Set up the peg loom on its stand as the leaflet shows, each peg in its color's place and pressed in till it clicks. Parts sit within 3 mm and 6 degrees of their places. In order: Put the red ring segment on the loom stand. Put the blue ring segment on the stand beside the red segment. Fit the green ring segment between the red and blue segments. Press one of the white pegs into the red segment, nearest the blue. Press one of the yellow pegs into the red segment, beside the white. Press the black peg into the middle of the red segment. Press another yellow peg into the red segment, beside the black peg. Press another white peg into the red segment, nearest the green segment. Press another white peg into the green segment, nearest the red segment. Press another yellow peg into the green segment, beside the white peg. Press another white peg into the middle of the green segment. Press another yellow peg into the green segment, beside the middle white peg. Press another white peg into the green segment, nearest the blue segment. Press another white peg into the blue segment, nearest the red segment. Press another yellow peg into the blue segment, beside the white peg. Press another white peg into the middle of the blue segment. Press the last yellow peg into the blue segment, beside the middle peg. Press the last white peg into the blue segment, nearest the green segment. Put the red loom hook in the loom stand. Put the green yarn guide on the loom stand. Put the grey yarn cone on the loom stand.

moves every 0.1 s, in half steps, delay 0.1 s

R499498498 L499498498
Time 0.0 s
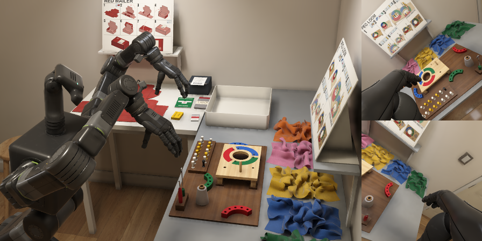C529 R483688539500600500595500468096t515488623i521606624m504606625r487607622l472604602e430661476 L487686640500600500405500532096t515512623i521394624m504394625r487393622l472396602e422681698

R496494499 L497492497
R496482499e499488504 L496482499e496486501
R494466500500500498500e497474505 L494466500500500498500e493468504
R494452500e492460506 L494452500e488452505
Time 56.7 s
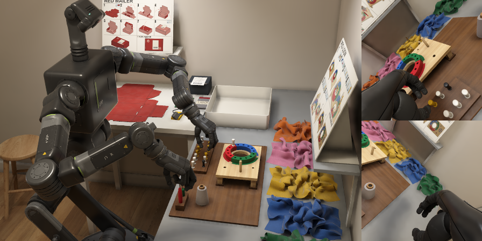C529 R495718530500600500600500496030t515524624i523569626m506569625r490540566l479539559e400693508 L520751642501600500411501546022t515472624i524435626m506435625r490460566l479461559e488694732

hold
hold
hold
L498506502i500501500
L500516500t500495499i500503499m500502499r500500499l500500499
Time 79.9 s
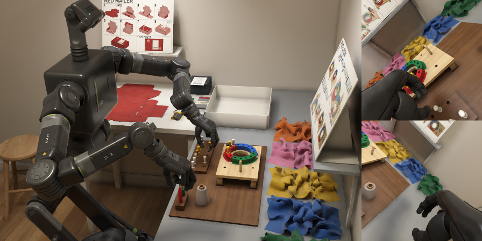C529 R495718530500600500600500496030t515524624i523569626m506569625r490540566l479539559e400693508 L520746634501600500406501535022t515471624i524434626m507435626r490459566l478461559e492694723

L497528503
L500512502
hold
hold
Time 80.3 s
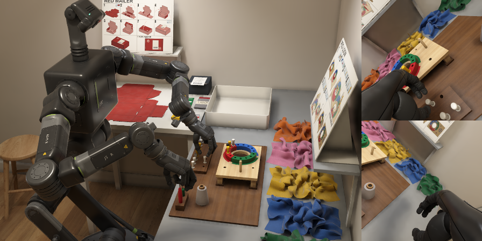C529 R495718530500600500600500496030t515524624i523569626m506569625r490540566l479539559e400693508 L518753635501600500406500535022t515471624i524434626m507435626r490459566l478461559e491698723

L498498502
hold
L498504502t500498499i500502499m500502499
L498512502t501493499i500505499m500504499r500500499l501500499
L498516502t500498500i500502500m500501500r500501500l501500500
L498516502t501494498i500503499m500503499r500500498l501500499
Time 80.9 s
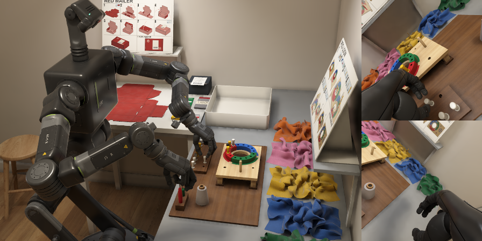C529 R495718530500600500600500496030t515524624i523569626m506569625r490540566l479539559e400693508 L518754635501600500406500535015t515468624i524437625m507438625r490459566l479461559e491698723

L500512502t500499501i500503501m500503501r500500501l500500501
L500508502t500498500i500504500m500504500
L498504502m500504501r500500501
Lt499497501i500506500m500505500
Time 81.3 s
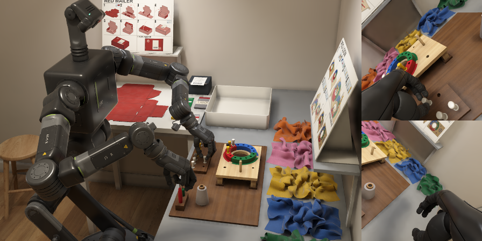C529 R495718530500600500600500496030t515524624i523569626m506569625r490540566l479539559e400693508 L518757635501600500406500535010t516466624i524441625m507441625r490459566l479461559e490700723

Lm500505500
Lt500501500i500505500m500501499
Lt500497499i500502499m500502499
Lt501491497i499503498m499504498r500500499l500500499
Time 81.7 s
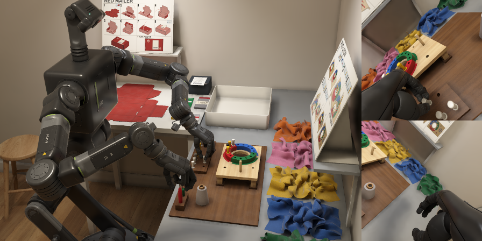C529 R495718530500600500600500496030t515524624i523569626m506569625r490540566l479539559e400693508 L518757635501600500406500535007t515466625i524445626m507444625r490460566l479461560e490700723

L500494502t501484495i499505498m499506498r500500497l500500497
L500484502t501487496l501500497
L500466502498500500500r500500497e507480505
L498450502i498506498m500506497r500500497l501499498e511470504
